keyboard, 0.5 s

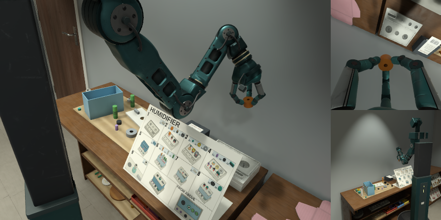R 319 399 748, 31 94 15, -59 7 80, 29, tips 0 -23 152, 20 11 152, -20 11 152. Base. Camera 752, 3 52 85, 100 -5 0

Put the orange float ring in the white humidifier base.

> x15 B 0 0 14.2
